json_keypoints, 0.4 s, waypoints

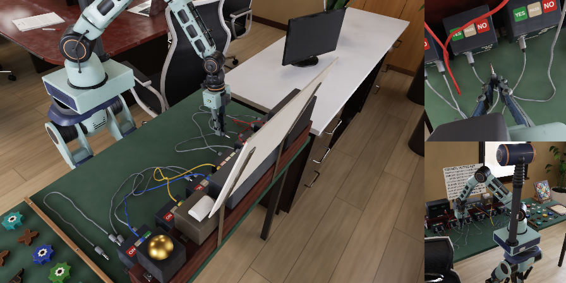R 497 240 57, 16 -1 -99, -2 -100 1, 13. Base. Camera 1016 -535 833, -43 60 -67, 79 61 3
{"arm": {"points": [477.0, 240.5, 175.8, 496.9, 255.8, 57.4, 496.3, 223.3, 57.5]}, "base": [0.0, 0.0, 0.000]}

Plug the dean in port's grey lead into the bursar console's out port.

{"arm": {"points": [498.8, 234.8, 167.3, 518.9, 243.5, 48.9, 518.5, 223.6, 49.0]}, "base": [-0.1, 0.0, 0.000]}
